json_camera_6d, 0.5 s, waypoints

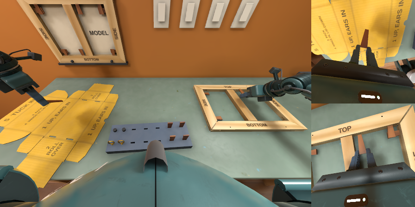R 487 -43 562, 0 12 99, 100 0 0, 20. L -428 -9 390, 0 68 73, 87 36 -34, 19. Base. Head 0 47. Camera 1216, 0 -68 -73
{"right": {"position": [0.487, -0.043, 0.562], "rotation": [-0.003, -0.993, 0.120, 1.000, -0.003, 0.000], "gripper": 0.020}, "left": {"position": [-0.428, -0.009, 0.390], "rotation": [0.501, -0.633, 0.591, 0.865, 0.364, -0.344], "gripper": 0.019}, "base": [0.000, 0.000, 0.000], "head": [0.000, 0.822]}

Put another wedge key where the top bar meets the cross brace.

{"right": {"position": [0.483, -0.040, 0.586], "rotation": [-0.016, -0.991, 0.135, 1.000, -0.013, 0.022], "gripper": 0.018}, "left": {"position": [-0.428, -0.010, 0.391], "rotation": [0.501, -0.632, 0.591, 0.866, 0.364, -0.344], "gripper": 0.000}, "base": [0.000, 0.000, 0.000], "head": [0.000, 0.821]}
